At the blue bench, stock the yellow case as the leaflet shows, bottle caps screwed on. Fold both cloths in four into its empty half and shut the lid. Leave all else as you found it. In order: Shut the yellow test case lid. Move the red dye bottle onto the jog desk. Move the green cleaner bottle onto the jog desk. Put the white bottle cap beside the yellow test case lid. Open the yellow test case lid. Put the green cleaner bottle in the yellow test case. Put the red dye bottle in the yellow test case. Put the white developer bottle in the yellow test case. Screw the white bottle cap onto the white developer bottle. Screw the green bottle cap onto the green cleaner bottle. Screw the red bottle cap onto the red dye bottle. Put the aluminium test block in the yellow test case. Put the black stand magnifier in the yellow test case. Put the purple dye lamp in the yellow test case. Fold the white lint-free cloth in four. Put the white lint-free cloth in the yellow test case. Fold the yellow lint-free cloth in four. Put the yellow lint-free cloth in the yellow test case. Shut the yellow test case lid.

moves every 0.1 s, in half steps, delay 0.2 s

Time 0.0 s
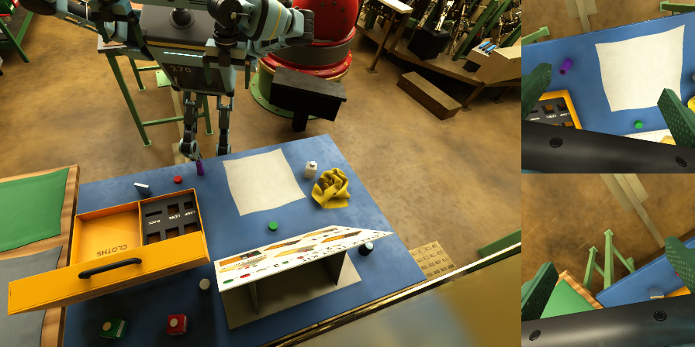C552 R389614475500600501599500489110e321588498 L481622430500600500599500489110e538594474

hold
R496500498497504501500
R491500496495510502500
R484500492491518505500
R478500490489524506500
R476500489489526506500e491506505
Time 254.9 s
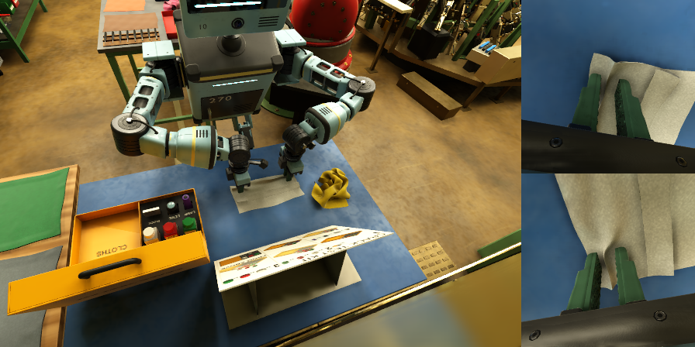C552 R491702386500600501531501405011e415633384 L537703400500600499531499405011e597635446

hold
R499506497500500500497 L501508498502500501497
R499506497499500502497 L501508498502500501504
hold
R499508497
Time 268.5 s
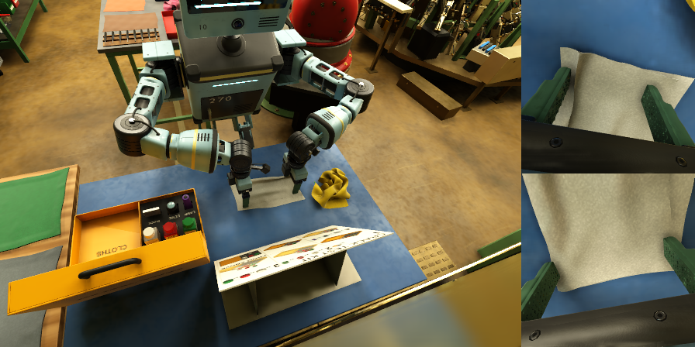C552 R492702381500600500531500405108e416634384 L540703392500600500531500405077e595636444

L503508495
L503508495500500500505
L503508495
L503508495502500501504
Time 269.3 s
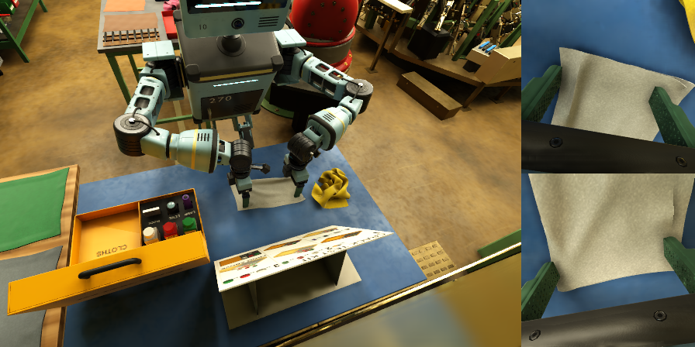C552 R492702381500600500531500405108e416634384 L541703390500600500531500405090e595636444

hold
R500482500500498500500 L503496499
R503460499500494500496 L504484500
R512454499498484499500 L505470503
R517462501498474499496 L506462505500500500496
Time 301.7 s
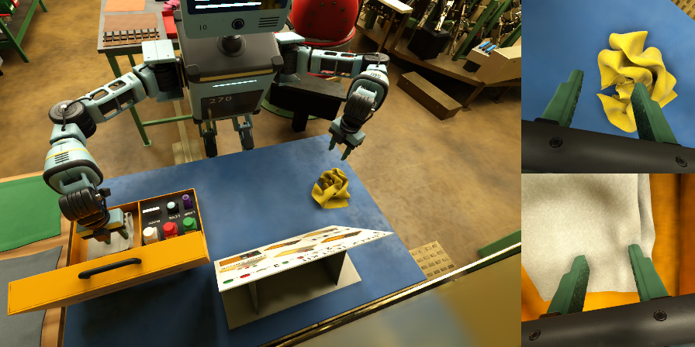C552 R397699333504600500595496531042e363640404 L581673407500600500561500421050e615626475

R500508500500500500497
R500506500500500500496
hold
R502506501503500499508
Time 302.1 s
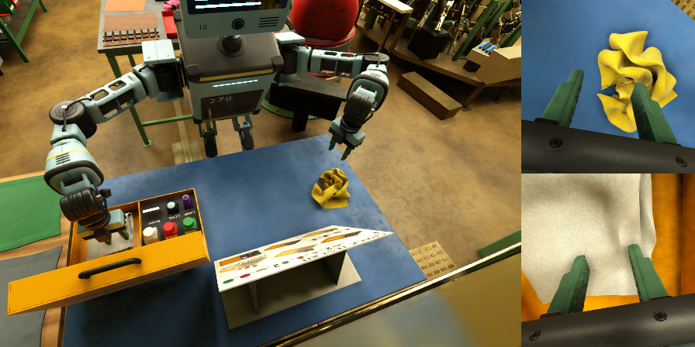C552 R396700333504600500595496531038e363640404 L581673407500600500561500421050e615626475

R504506502
R504508502500500500506
R505506503
R505506503501500498505
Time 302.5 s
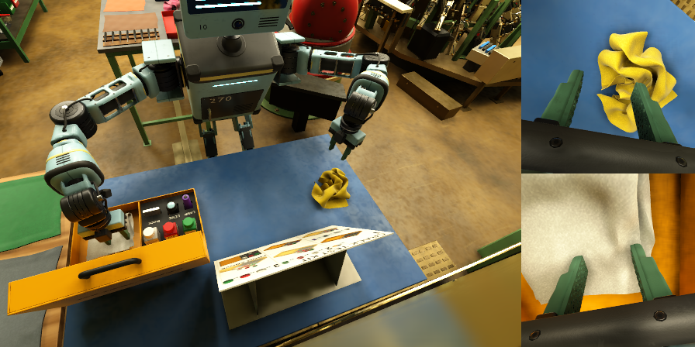C552 R397700334504600500595497531051e364640403 L581673407500600500561500421050e615626475

R505506503
R505506503501500498506
R507506503
R507506503
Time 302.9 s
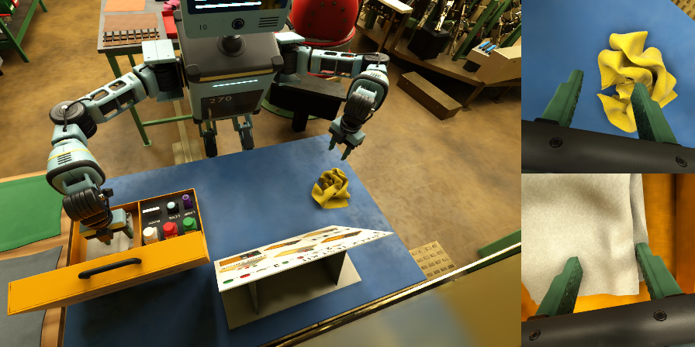C552 R398700334504600500595496531062e363640403 L581673407500600500561500421050e615626475

R505506503503500499497
hold
hold
hold
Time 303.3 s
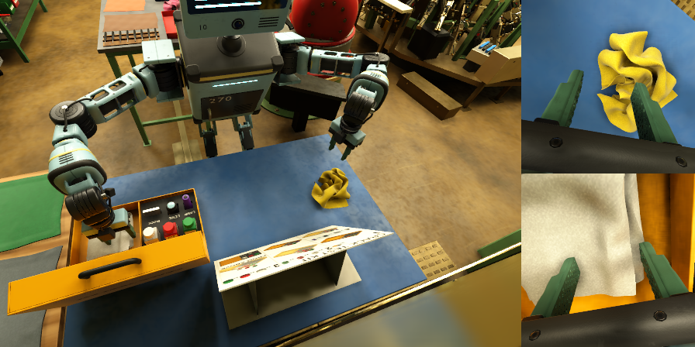C552 R399700334503600501595497531060e364640403 L581673407500600500561500421050e615626475

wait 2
R502486501501500498503
R501464503
R501442503500508500500
R503434503500518500500
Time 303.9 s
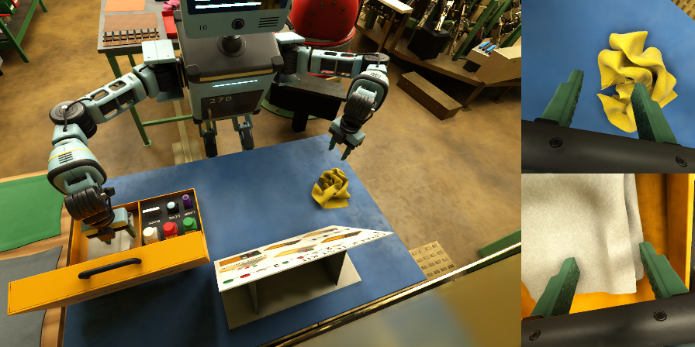C552 R399696334504600501595496531063e364639403 L581673407500600500561500421050e615626475

R504444506500526500500
R506458507501530503500
R507462508501532503500
R507464508499534502500
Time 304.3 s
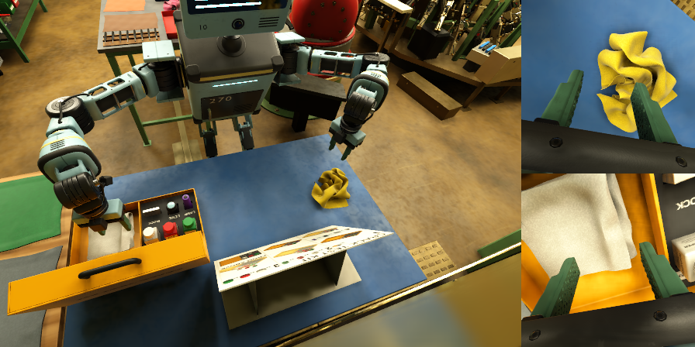C552 R400684336503600500599497513063e363635404 L581673407500600500561500421050e615626475

R506464507499534502500
R507466508502532501500
R506474505502526501500
R505480504499518502500
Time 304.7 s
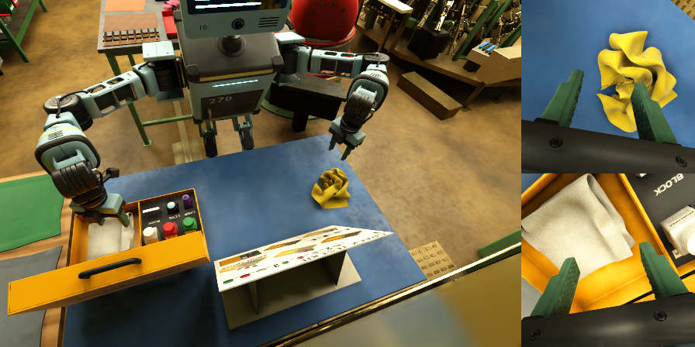C552 R401676337501600500599499488063e363633404 L581673407500600500561500421050e615626475

hold
R500498500500502500500
hold
R500500500
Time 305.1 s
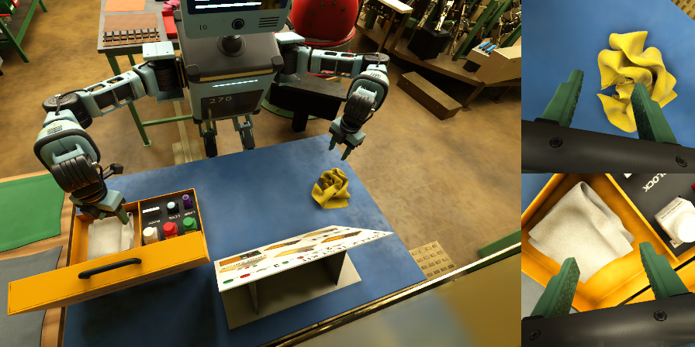C552 R402673338500600500598500480063e363632404 L581673407500600500561500421050e615626475

hold
B499503500
B498509501
B498517501
L504502502500498500500 B497523502
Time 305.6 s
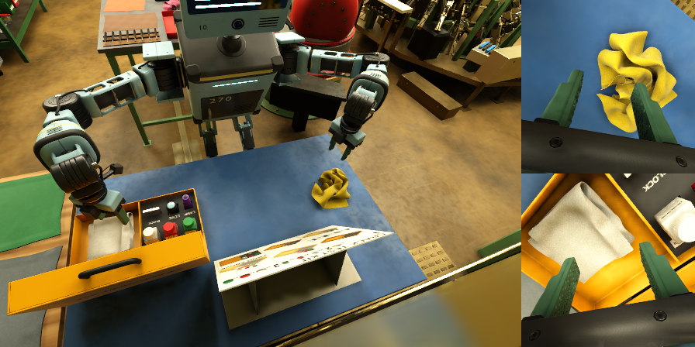C552 R403674339501600500598499480063e365632404 L582673408500600501561500421050e616626476

B495527502
L502500501500500500500 B495530502
B495533502
B494534503
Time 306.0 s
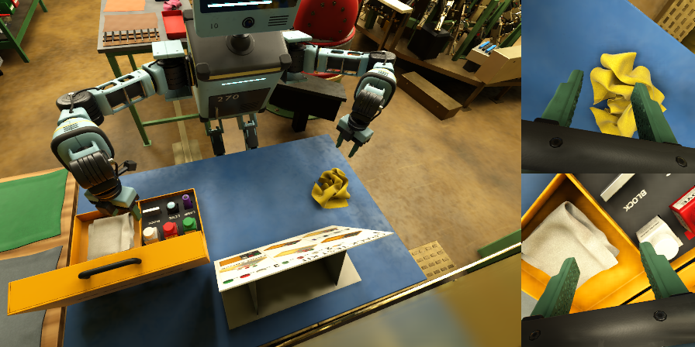C552 R415673343501600500598499480063e376632409 L593673414500600501562500422050e627626482

B494533503
B495531502
B496528502
B496523502
